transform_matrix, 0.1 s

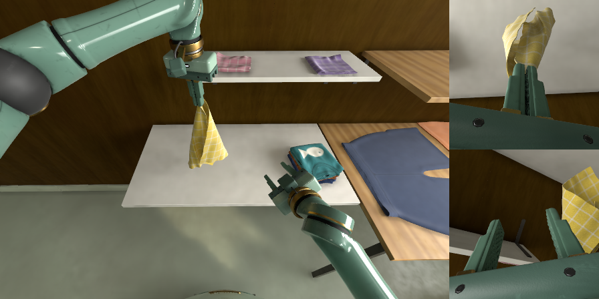R 425 -152 1007, 88 19 -43, -41 77 -50, 51. L 544 72 1174, 5 -6 -100, 32 95 -4, 2. Base. Head 0 48. Camera 122 0 1444, 67 0 -74, 0 -100 0
right matrix: -0.235 -0.408 0.882 0.425 -0.614 0.766 0.190 -0.152 -0.753 -0.497 -0.431 1.007; gripper: 0.051
left matrix: -0.947 0.319 0.051 0.544 0.316 0.947 -0.057 0.072 -0.066 -0.037 -0.997 1.174; gripper: 0.002
base: 0.000 0.000 0.000
head: 0.002 0.836

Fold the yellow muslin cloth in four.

right matrix: -0.235 -0.408 0.882 0.425 -0.613 0.766 0.191 -0.153 -0.754 -0.496 -0.431 1.007
left matrix: -0.983 0.175 0.058 0.544 0.172 0.984 -0.048 0.067 -0.066 -0.037 -0.997 1.174; gripper: 0.000
